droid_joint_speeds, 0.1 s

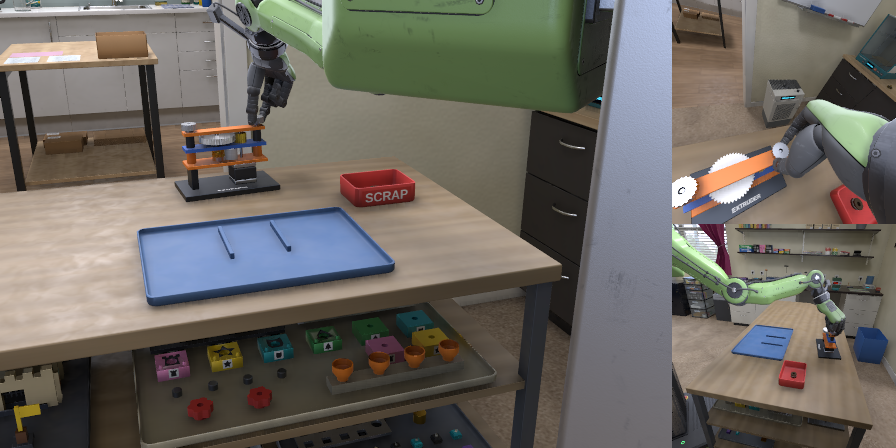R joints 45 30 57 -78 67, 644 -500 988, 23 15 -96, 20 -97 -11, 12, tips 15 28 124, 16 66 125, 7 45 64, -10 42 57. Torso joints 785. Base. Camera -135 445 1245, 51 -78 -36, -84 -54 -1

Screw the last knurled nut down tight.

[-0.49, 0.07, 0.60, 0.17, 1.08, 1.00, -0.005, -0.017, 0.005, -0.005, 0.009, -0.004, 0.000, 0.000, 0.000, 0.000, 0.000, 0.000, 0.001, 0.000, 0.000, 0.00]
